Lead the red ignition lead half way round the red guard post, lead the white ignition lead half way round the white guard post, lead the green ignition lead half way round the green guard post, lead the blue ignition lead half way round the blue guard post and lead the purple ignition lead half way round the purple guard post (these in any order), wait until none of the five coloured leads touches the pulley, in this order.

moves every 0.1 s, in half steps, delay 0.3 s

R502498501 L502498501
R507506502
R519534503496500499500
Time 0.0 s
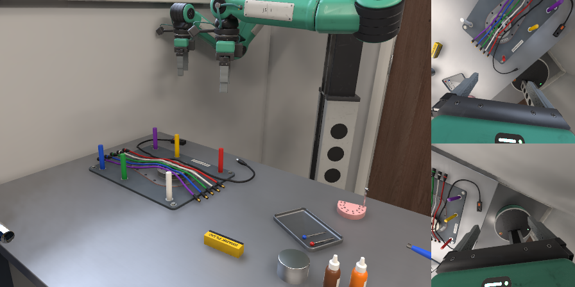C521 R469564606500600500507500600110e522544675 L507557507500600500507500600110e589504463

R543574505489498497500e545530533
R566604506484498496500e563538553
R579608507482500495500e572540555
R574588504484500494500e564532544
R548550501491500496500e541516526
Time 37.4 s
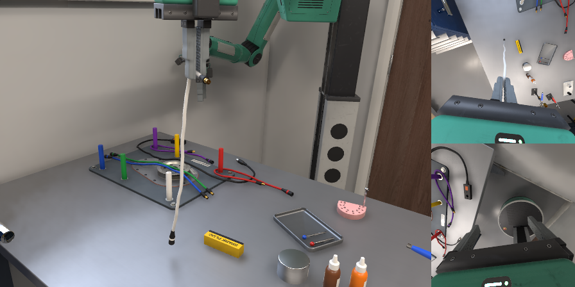C521 R488591607505599486507514599110e541554688 L493527388500600500591500542005e560462453

hold
L500508515
L494520529500498500500
L485538550
L478554569500496500500
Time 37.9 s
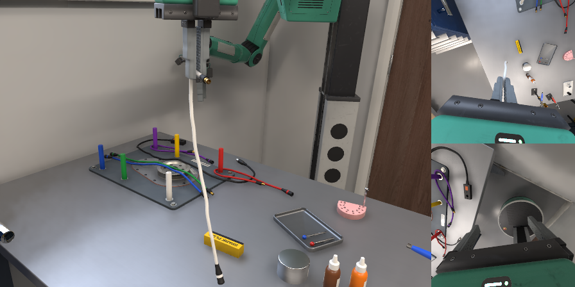C521 R488591607505599486507514599110e541554688 L493527388499600500591500542005e561462453

L474564578500496500500
L471568581502496499500
L469570581500494500500
L471572583500494500500
L471570583
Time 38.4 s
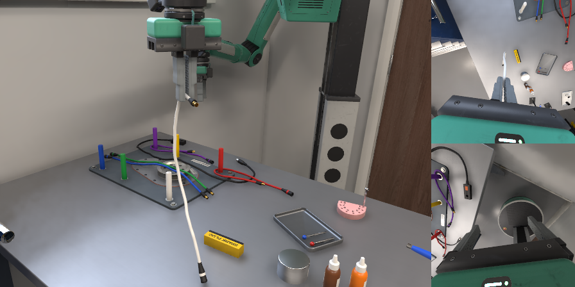C521 R488591607505599486507514599110e541554688 L487541404500600500589500545005e562459453

L471568583501498502500
L471570583
L473570580
L471570581500502500500
L471570581500504500500
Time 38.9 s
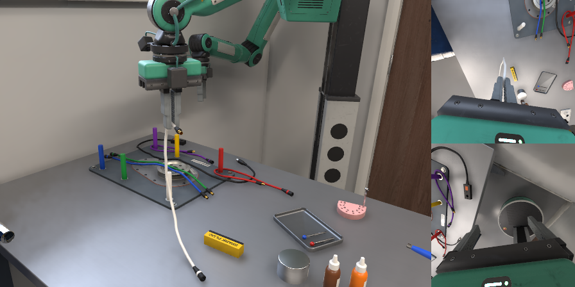C521 R488591607505599486506514599110e541554688 L478563427500600500588500548005e559468454

L473570580
L473568580501502502500
L473568582501506502500
L475564582500512500500
L482560582500520500500
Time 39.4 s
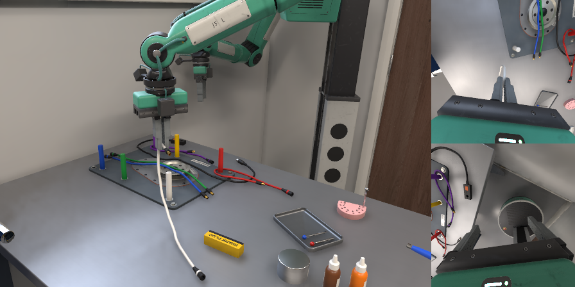C521 R488591607505599486507514599110e541554688 L469583448500600500589500546005e552485457

L491550577500526500500
L515536567501528502500
L541526551501530502500
L562522528500530500500
L569524510500528500500
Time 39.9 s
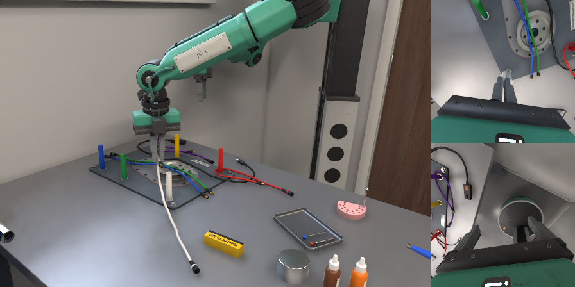C521 R488591607505599486507514599110e541554688 L465598467500600501595500531005e547497462

L563532486500522500500
L552544471500516500500
L532546451500504500500
L514542438500494500500
L498536428500486500500
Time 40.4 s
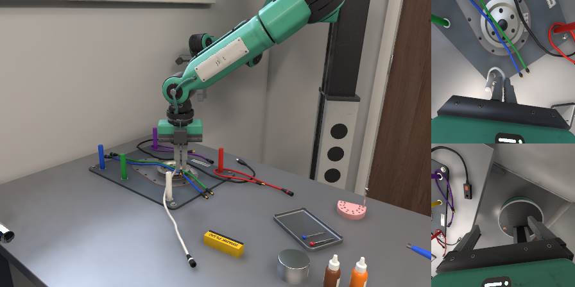C521 R488591607505599486507514599110e541554688 L480606470500600500600500507005e553494459

L491534426498480501500
L491528426498472501500
L493522429498468501500
L492514436498466501500
L494512443498466501500
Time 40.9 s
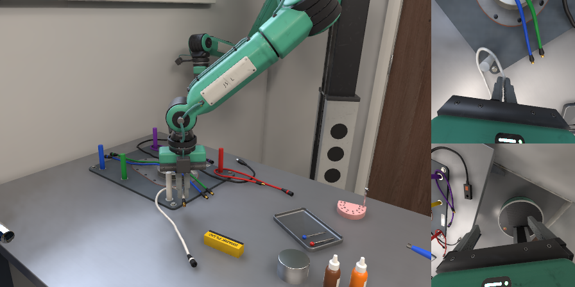C521 R488591607505599486506514599110e541554688 L482617452500600501598499517005e553501462

L498508457498474501500
L499504473498484501500
L501500487
L501498498
hold
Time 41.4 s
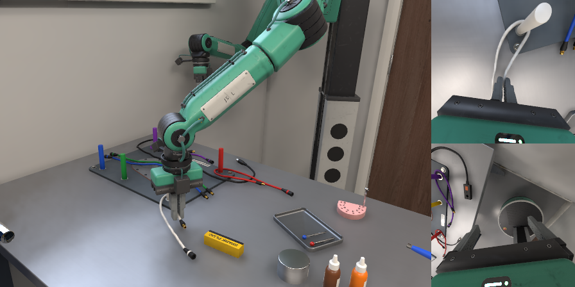C521 R488591607505599486507514599110e541554688 L480621437500600500590500543005e548509467

hold
L502496501
hold
L502494499
hold
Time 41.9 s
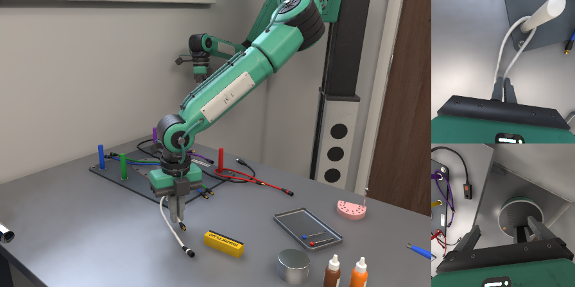C521 R488591607505599486507514599110e541554688 L480622436500600500589500545005e547510467

hold
hold
L502496501501498502510
L502496501501498502508
L502496501500500500500
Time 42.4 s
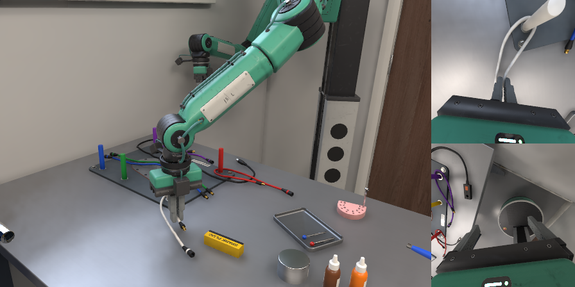C521 R488591607505599486507514599110e541554688 L480621436500600500589500545005e547510467

L503488503
L503474503
L502446501
L504418501
L504402505
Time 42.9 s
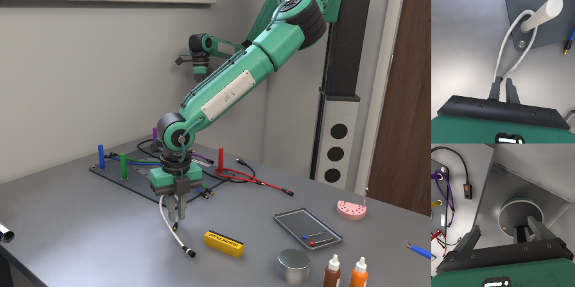C521 R488591607505599486506514599110e541554688 L480620436500600500589500545013e548509467

L506400513500498500500
L510422535502492499500
L517450562502484499500
L524476585502478501500
L528492600502472501500
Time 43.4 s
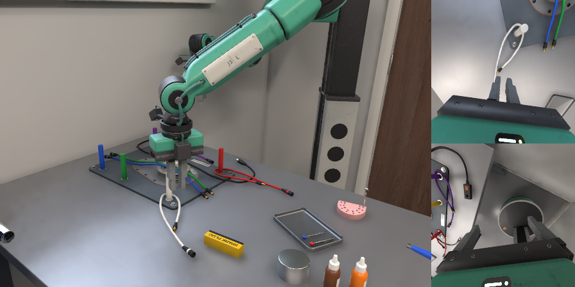C521 R488591607505599486507514599110e541554688 L480598437499600499588501547013e554492458

L530502608502470501500
L529504610504472501500
L527506604504474501500
L525514595502474501500
L522532577502480499500
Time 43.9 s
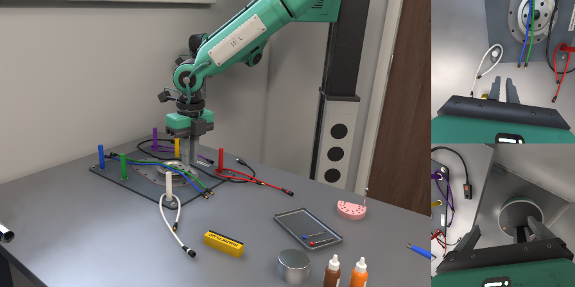C521 R488591607505599486506514599110e541554688 L487595465498600501574501567013e559480455

L514550550502488499500
L507552525
L503542510500496500500e493536510
L502524501
L502508501
